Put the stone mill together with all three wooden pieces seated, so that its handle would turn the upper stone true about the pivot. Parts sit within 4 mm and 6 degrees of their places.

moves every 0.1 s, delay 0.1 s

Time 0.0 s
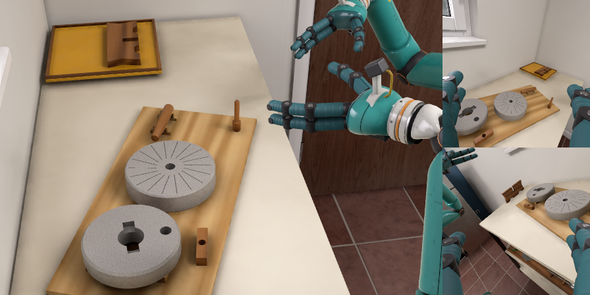C538 R559658544452526416423534555126t500425646i512574647m488574647e628705603 L534624448428512568568493573126t500575645i512426647m488426647e579681369

hold
B505503497
B516509490
B529516483
B537520479
B536519479
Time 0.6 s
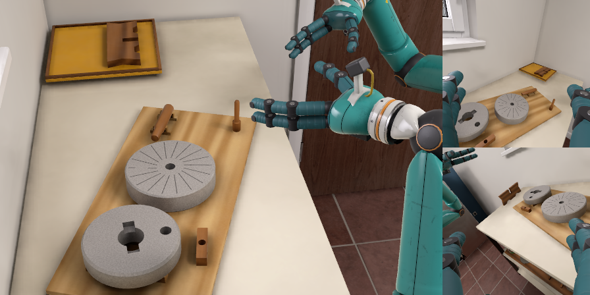C538 R554658543449526418425534557126t500425646i512574647m488574647e626705601 L526623448430512570570494571126t500575645i512426647m488426647e570681367

B526513485
hold
B501500499
hold
B501501499
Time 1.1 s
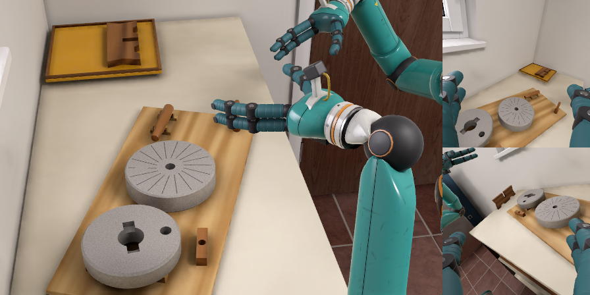C538 R548658542446526420427534560126t500425646i512574647m488574647e620705596 L516623448433512573573494568126t500575645i512426647m488426647e555681365

B503502498
B504503498
B505503498
B506503497
B506503496
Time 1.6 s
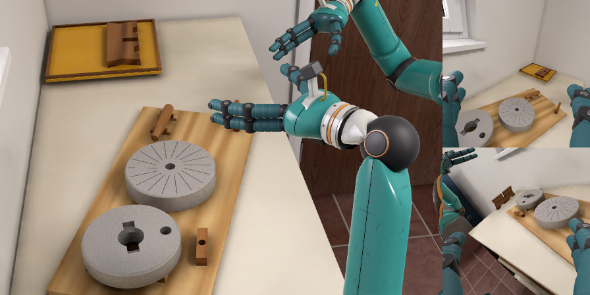C538 R546658542445526420428534561126t500425646i512574647m488574647e620705595 L514623447433512573573493568126t500575645i512426647m488426647e553681365

B506504496
B507504496
B508504495
B508504495
B508505495
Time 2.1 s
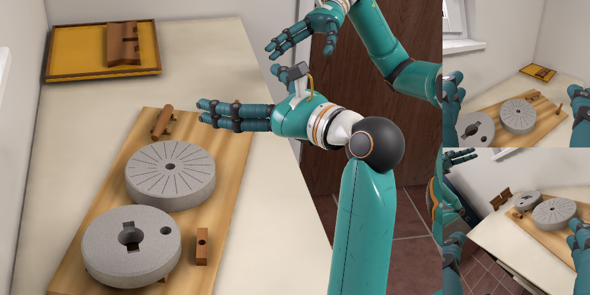C538 R544658541444526421429534562126t500425646i512574647m488574647e618705594 L510624448434512574574493567126t500575645i512426647m488426647e548681364

B509505495
B509505495
B509505495
B510505494
B510505494
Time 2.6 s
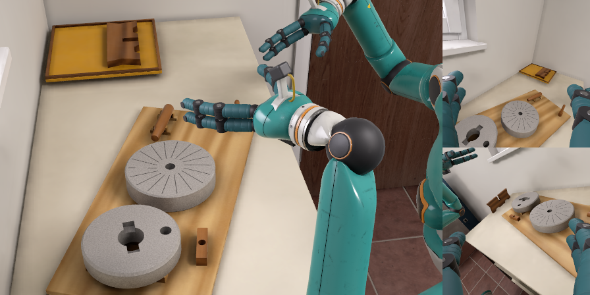C538 R540658541442526422430534563126t500425646i512574647m488574647e616705592 L505624448436512576576493565126t500575645i512426647m488426647e541681364

B509505494
B509505495
B509505495
B509505495
B509505495
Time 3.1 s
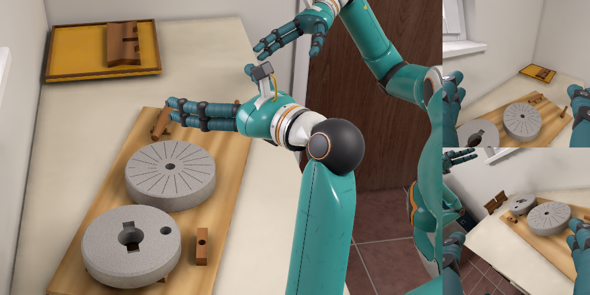C538 R537658540441526424432534565126t500425646i512574647m488574647e614705590 L499624448437512577577493564126t500575645i512426647m488426647e534681364

B508505495
B508504495
B508504495
B507504496
B506503496
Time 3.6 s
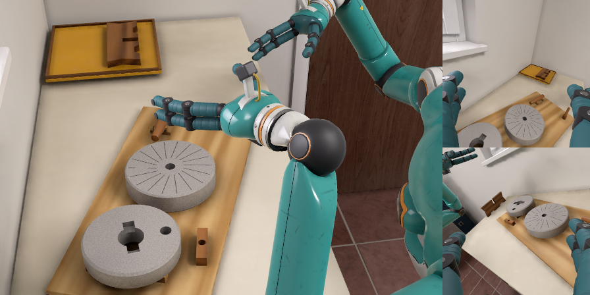C538 R534658540439526425433534566126t500425646i512574647m488574647e611705588 L494624449439512578578493562126t500575645i512426647m488426647e527681363

B505503497
B505503497
B504502498
B503502498
B502502498
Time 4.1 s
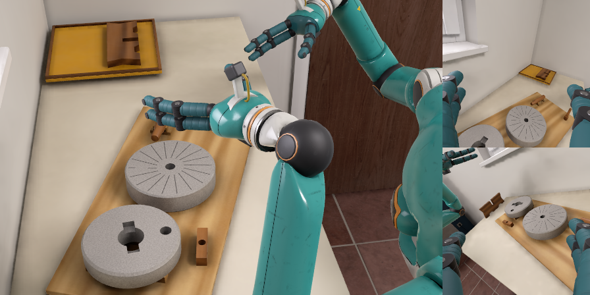C538 R532658540439526425433534567126t500425646i512574647m488574647e610705587 L491624449440512579579493561126t500575645i512426647m488426647e523681363

B502501499
hold
hold
hold
hold
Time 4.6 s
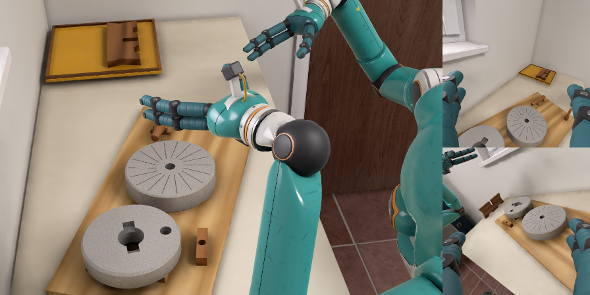C538 R531658540438526426434534567126t500425646i512574647m488574647e609705587 L491624449440512579579493561126t500575645i512426647m488426647e522681363

hold
hold
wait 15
R495505502503498499500t500504500i500496500m500496500 L497505500498498504500
R489512504507495498500t500512500i500488500m500488500 L492512501496495510500
R480521508512491498500 L486521502493493517500
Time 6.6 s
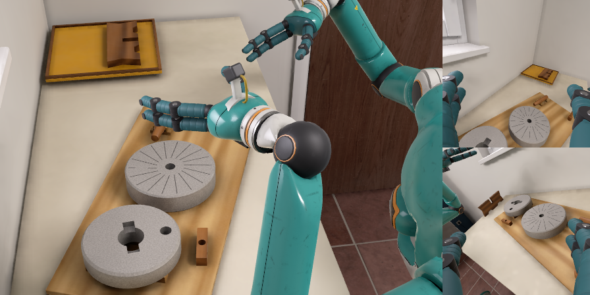C538 R530660541440529425432532566126t500428646i512571647m488571647e609704587 L490625449438511577578498563126t500575645i512426647m488426647e522681363

R473529510517488497500t500510499i500490499m500490499 L481530504490492522500
R471532511520487495500t500507499i500490499m500490499 L476539507487494525500
R473531510522487495500t500506500i500489500m500489500 L473545510485499525500
R477528508523487495500t500506500i500488500m500488500 L473549511483505520500
R481523506524487496500t500506500i500487500m500487500 L473551509481510514500
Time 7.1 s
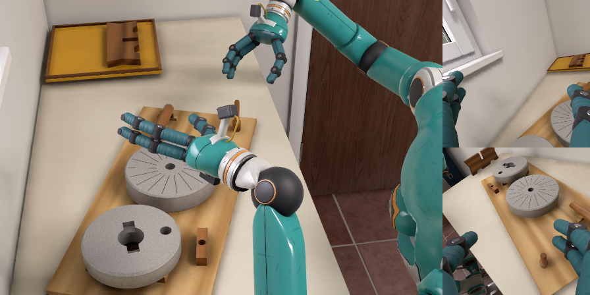C538 R516676546461558428420517557094t500442645i512553646m488553646e598692591 L478644453430499571564543564126t500575645i512426647m488426647e529695358

R487517504524489496500t500507500i500488500m500488500 L474550503479514506500
R492512502524490496500t500508500i500488500m500488500 L475546495478516497500e504461474
R497506501525491497500t500509500i500488500m500488500 L478538486478515490500e498462486
R499503501526492497500t500509500i500488500m500488500 L482532480478513485500e493471498
R501501500526493498500t500509500i500488500m500488500e487472497 L485527476479511481500
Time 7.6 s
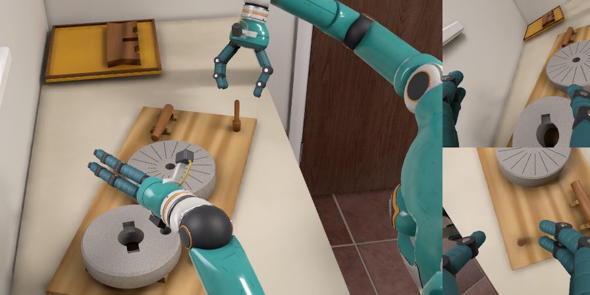C538 R512684548478587456410499544065t500453645i512535647m488535647e587674591 L465670451451529582576560525126t500575645i512426647m488426647e533685347

R503499500526493499500t500509500i500488500m500488500e491468497 L487523474480510479500
R503498502525494500500t500512500i500495500m500495500e491471496 L489519472481509477500
R502499502524495500500t500512500i500495500m500495500e490478496 L490517471482507476500
R501500502518497500500t500512500 L490517469483505476500
R501499501512498501500t500502500i500499500m500499500 L490515470484504477500
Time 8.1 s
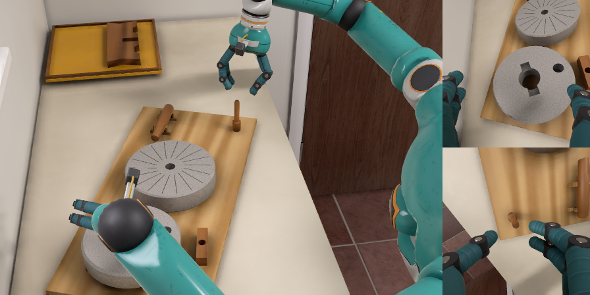C538 R513684550482598498406484529037t500469646i512523647m488523647e580659589 L459682436485570570596527494126t500575645i512426647m488426647e526673354

Rt500508498i500492498m500492498 L493512476487503481500
R500500500502499500500t500504500i500499500m500499500 L496507484491502487500
L498504491495501493500
Rt500504500i500498500m500498500e505491501 L499501497497500498500e498497505
Rt500514495i500489497m500489497 Le499502502
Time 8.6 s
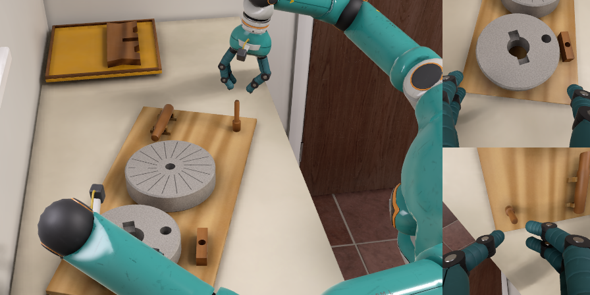C538 R513684551482598506405481526026t500476645i512520646m488520646e578658588 L457687426508581558599500487126t500575645i512426647m488426647e519664367

Rt500501500i500501500m500501500 L500500500
hold
hold
hold
R500509499
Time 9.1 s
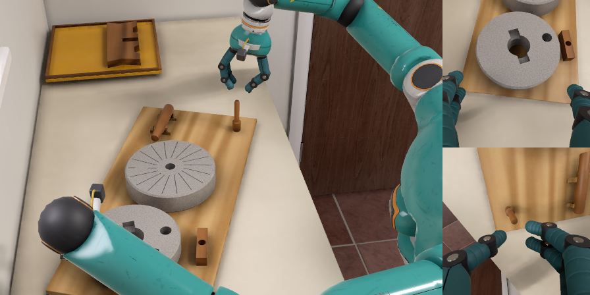C538 R513684551482598505405481526024t500479645i512520646m488520646e579656588 L457687426508582557599500487126t500575645i512426647m488426647e519664368

R499518498
R499525498
R499527498
R500524499
R500519500
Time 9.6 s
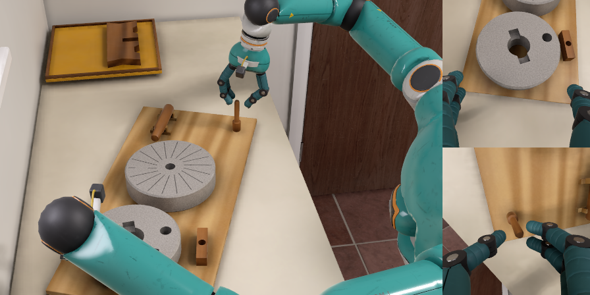C538 R513695550482598505405481526025t500478645i512520646m488520646e580659589 L457687426507582557599500487126t500575645i512426647m488426647e519665368

R500510500
R500503500
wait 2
Rt500504500i500496500m500496500
hold
Rt500504500i500496500m500496500
Rt500504500i500496500m500496500
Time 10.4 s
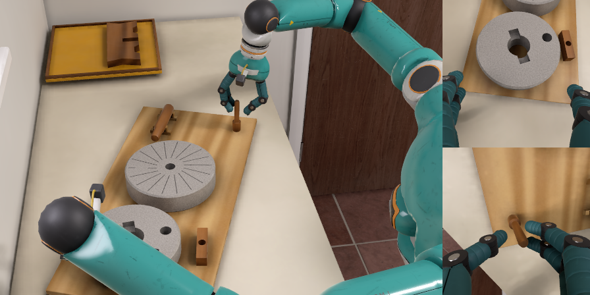C538 R513699550482598505405481526020t500481645i512518646m488518646e581660589 L457687426507582557599500487126t500575645i512426647m488426647e519665368

Rt500504500i500496500m500496500
Rt500504500i500496500m500496500
Rt500504500i500496500m500496500
Rt500504500i500496500m500496500
Rt500504500i500496500m500496500
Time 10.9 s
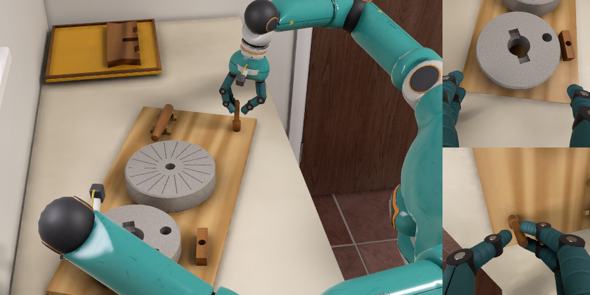C538 R513699550482598505405481526009t500487645i512513646m488513646e581660589 L457687426507582557599500487126t500575645i512426647m488426647e519665368

Rt500504500i500496500m500496500
Rt500504500i500496500m500496500
Rt500499500i500495500m500501500
Rt500501500i500497500m500499500
Rt500504498i500497498m500497498
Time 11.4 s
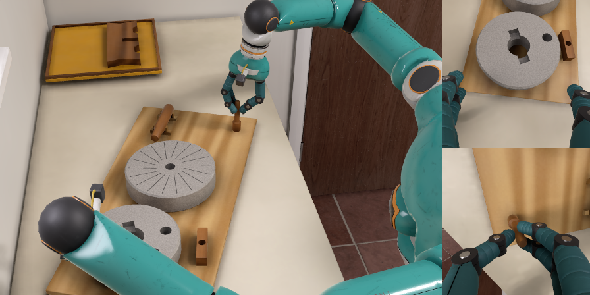C538 R513699550482598505405481526002t500490646i512509647m488509647e581660589 L457687426507582557599500487126t500575645i512426647m488426647e519665368

Rm500497499
Ri500498499m500497499
R500496500
R499487499
R493478492500499500500
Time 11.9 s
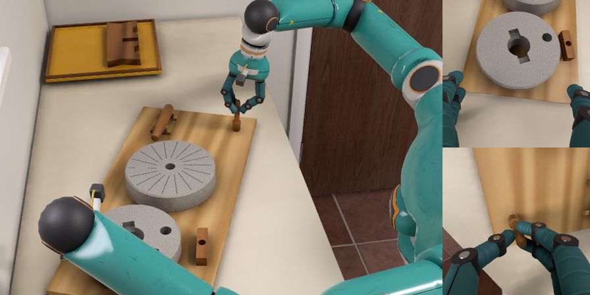C538 R513698550482598505405481526001t500490645i512508647m488509646e581660589 L457687426507582557599500487126t500575645i512426647m488426647e519665368

R484472479500498500500e469497487
R476472467500496500500e460488480
R470477459500495500500e458480474 Le500500500
R466484455500495500500e458478470 Le500500500
R465491453501495500500e457487466
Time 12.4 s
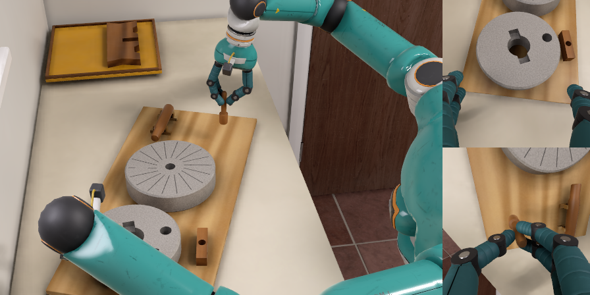C538 R503685537482598504404481522001t500490645i512508647m488509646e565655581 L457687426507582557599500487126t500575645i512426647m488426647e519664368

R465495453501495501500e461488463 Le501499499
R465498453500495501500t500505499i500497499m500497499e464489460
R466498454500495501500
R468500457500495501500
R475505467t500504498
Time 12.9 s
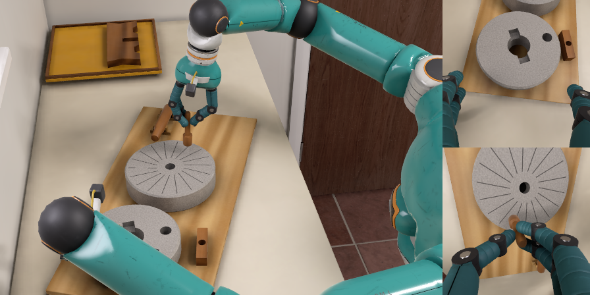C538 R484682511482598503403481512000t500491646i512508647m488509646e544649560 L457687426507582557599500487126t500575645i512426647m488426647e519664368

R486510481500498501500
R494510492
hold
hold
hold
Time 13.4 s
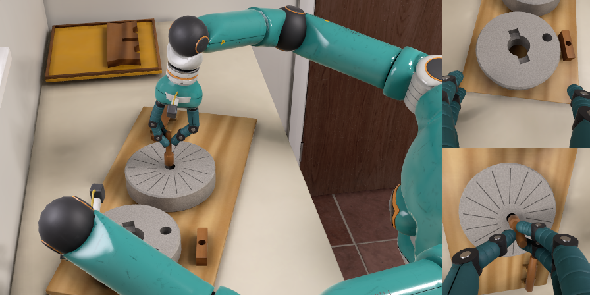C538 R477685502481598503402481509000t500491645i512508647m488509647e538650550 L457687426507582557599500487126t500575645i512426647m488426647e519664368

R500500501499500499500
R500501502498500498500
R500502503498500497500
R500503502498500498500
R500504500
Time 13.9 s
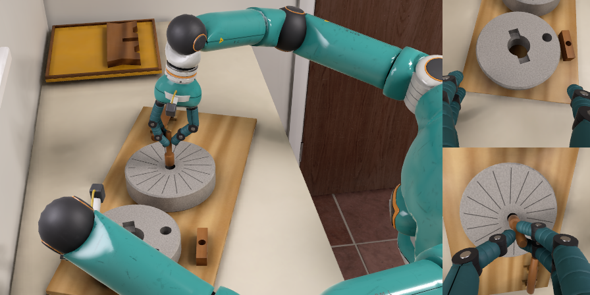C538 R477686502483599500402483509000t500491645i512508647m488509647e538651551 L457687426507582557599500487126t500575645i512426647m488426647e519664368

R500505500
R500506500
R500506500
R500506500
R500506500
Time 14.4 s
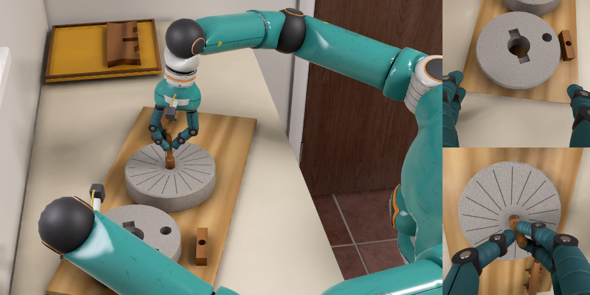C538 R477689502484599499402484509000t500491645i512508647m488509647e538652551 L457687426507582557599500487126t500575645i512426647m488426647e519664368

R500506500
R500505500
R500505500
R500506500
R500506501
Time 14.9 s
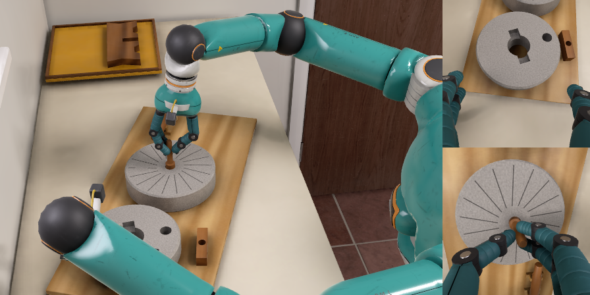C538 R477692502484599499402484509000t500491645i512508647m488509647e538654552 L457687426507582557599500487126t500575645i512426647m488426647e519664368

R500505501
R500504500
hold
hold
R499501500t500503499i500498499
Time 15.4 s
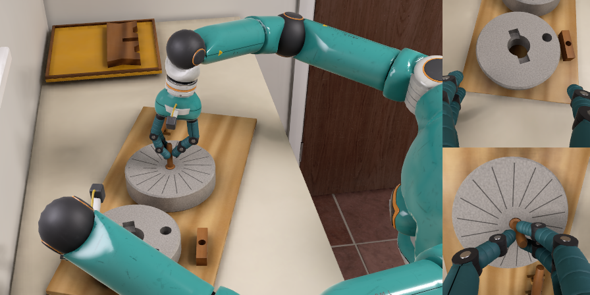C538 R477694502484599499402484509000t500491645i512508647m488509647e538655552 L457687426507582557599500487126t500575645i512426647m488426647e519664368

Rt500487505i500513504m500512504 L500501500
R498500500t500456506i500541505m500541506 L500502500500499500500
Rt500439501i500554503m500552503 L501502500
R499497500t500450496i500548497m500550497 L501503500500499500500
R500495500t500471494i500533494m500533494 L501504500
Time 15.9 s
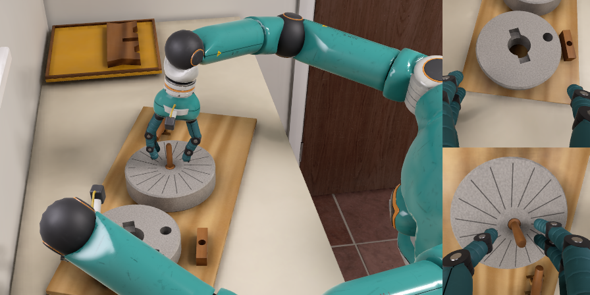C538 R476694502484599499402484509069t500455652i512541653m488541653e538655552 L457688426507582557599500488126t500575645i512426647m488426647e519665367

R501496500t500486496m500518495 L501504500500498500500
R502497500 L502505500
R502491500t500497499 L502506499500498500500
R500484500t500501499i500501499 L502507499500497500500
R500481499t500501500 L502507499
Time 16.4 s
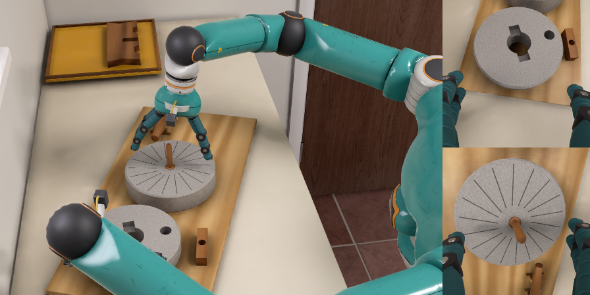C538 R477691502484599499402484509126t500424646i512573647m488574647e538654552 L458690426505582557600500491126t500575645i512426647m488426647e520667365

R500482498499500499500 L502507500501498500500
R498487496497500499500 L502506500501498500500
R495494492495500499500 L502506500500498500500
R493502486492500499500 L502506500500498500500
R491507481489500499500 L501504499500498500500
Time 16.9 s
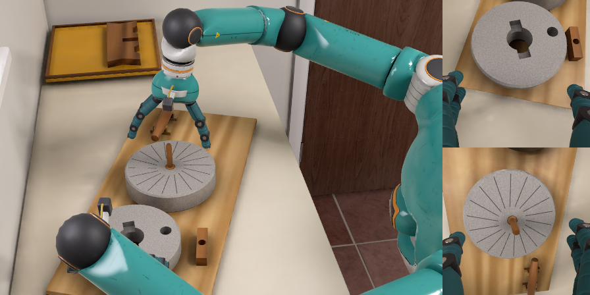C538 R476683500485599495402486510126t500425646i512574646m488574647e537650549 L459694426503582557600500495126t500575645i512426647m488426647e522670361

R489511478486501498500 L501503499
R488512475484501498500 L501503500500499500500
R488514474484501498500
R488514474484500499500 L500501500
R488514475484500499500
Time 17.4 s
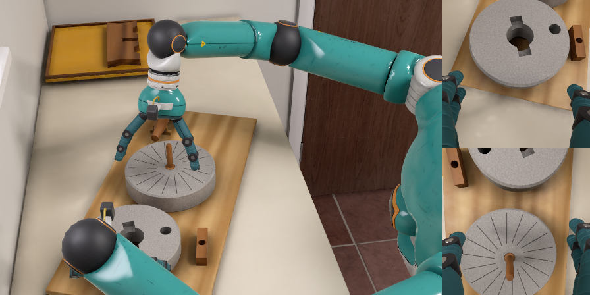C538 R470689487488595470401492514126t500425646i512574646m488574647e534657545 L459696426501582558600500498126t500575645i512426647m488426647e523671360

R488512475484501498500
R490510479486501498500
R492509483489500499500
R495506488493500500500
R497504493496501500500
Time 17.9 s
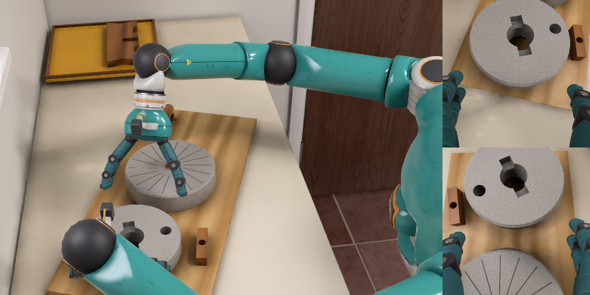C538 R464694475491584447401499516126t500425646i512574646m488574647e532666540 L459696425501582558600500498126t500575645i512426647m488426647e523671360

hold
R499501499
hold
R500500500
R500501500 L500501501
R500508499 L500509503
